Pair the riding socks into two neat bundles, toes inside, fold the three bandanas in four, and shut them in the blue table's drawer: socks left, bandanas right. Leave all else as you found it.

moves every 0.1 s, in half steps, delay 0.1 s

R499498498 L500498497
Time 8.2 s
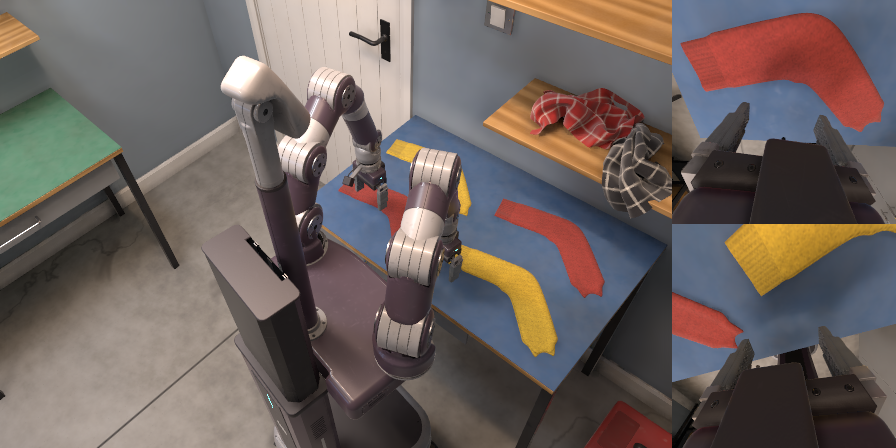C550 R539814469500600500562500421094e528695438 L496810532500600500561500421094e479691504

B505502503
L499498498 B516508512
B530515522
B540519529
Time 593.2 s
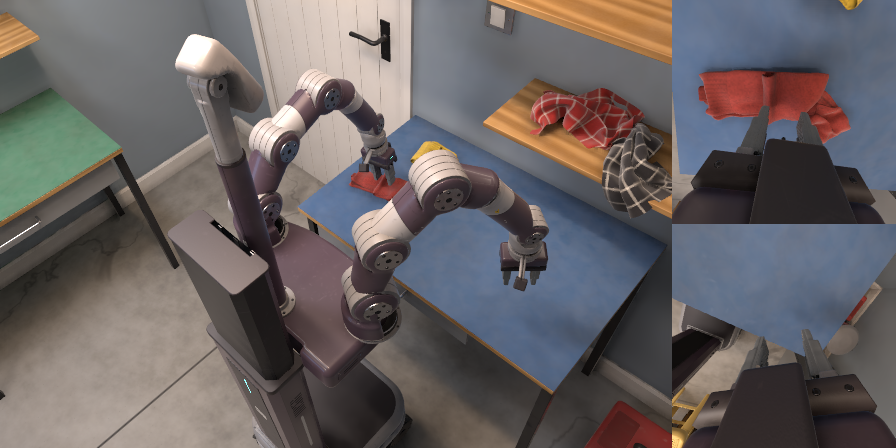C550 R581784436510599510599491490050e527679417 L507816557515599503580490441042e469705522

L491542505500488500500
L496534500
L497524499
hold
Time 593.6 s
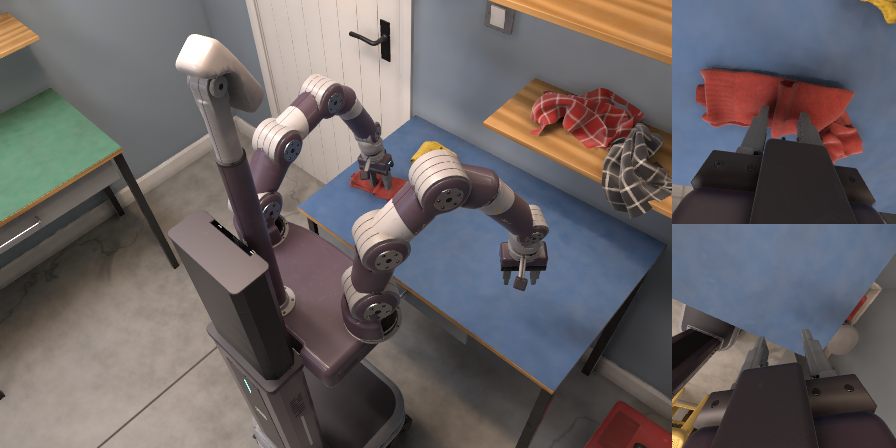C550 R581785436510599510599491490050e527679417 L505825559514599504586489450042e471712526

L499502498
hold
hold
hold
L501500497500500500490
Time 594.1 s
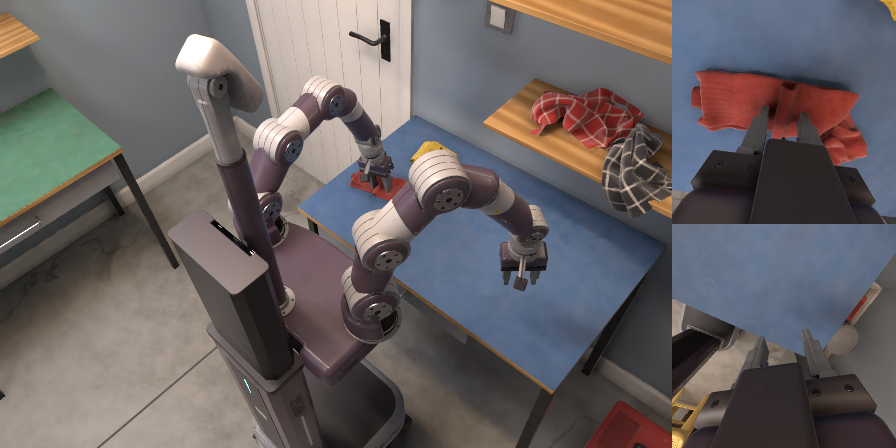C550 R581785436510599510599491490050e527679417 L505826559514599504586489450042e471712526

L504500495500500500490
L507500496502500499490
L505498497502500499490
L504498495500500500490
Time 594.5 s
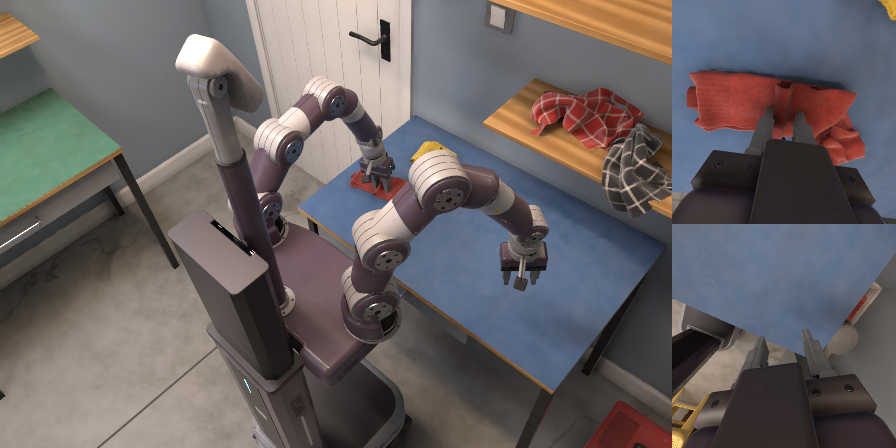C550 R581785436510599510599491490050e527679417 L506827558515599505586490450022e472712526

L506500494500500500490
L506500494500500500490
L504500495500500500494
L504500495
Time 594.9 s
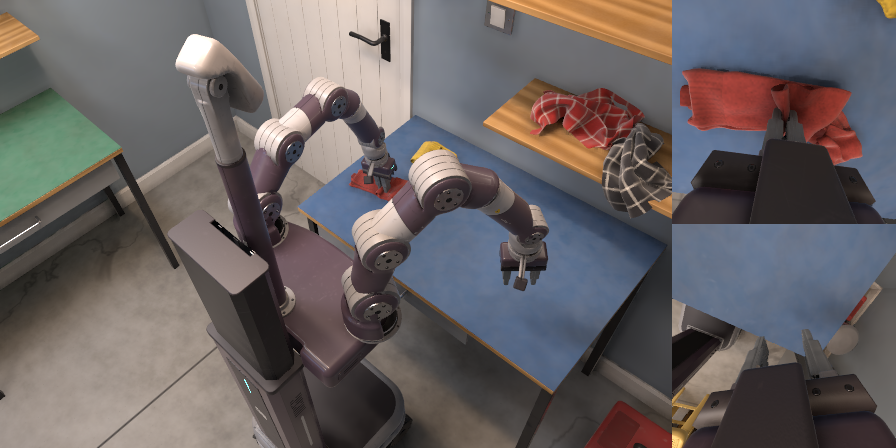C550 R581785436510599510599491490050e527679417 L508827557514599504586490450005e473713525

L505500497
L503500498
hold
L499500498500500500490
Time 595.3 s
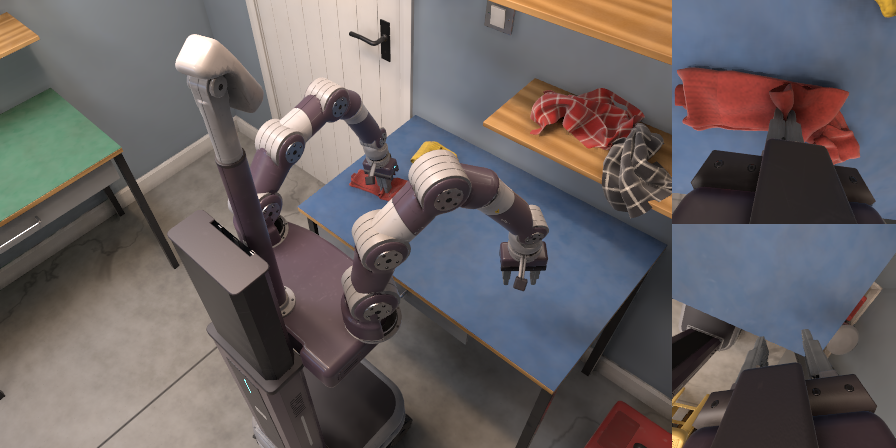C550 R581785436510599510599491490050e527679417 L508827557514599504586490450005e474713525

hold
hold
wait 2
L501490497500506500500
L503480494501512502500
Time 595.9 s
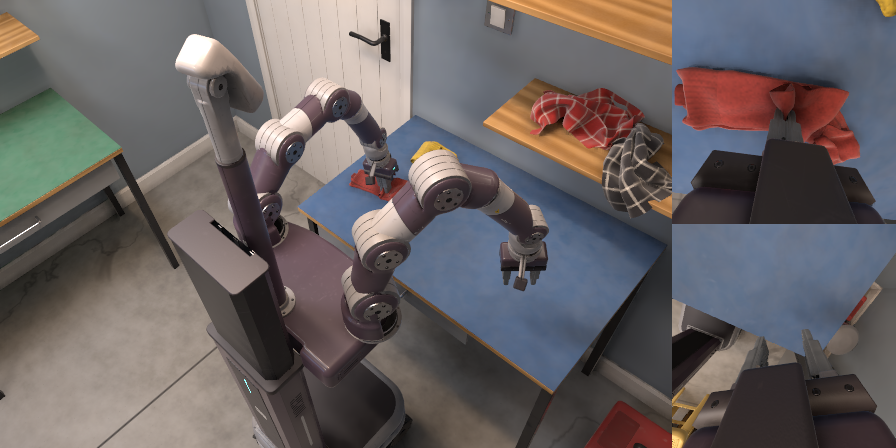C550 R581785436510599510599491490050e527679417 L508827557514599504586490450004e473712524

L506470490504516502500
L506464487504520502500
L508464482502522503500
L510468481502522503500
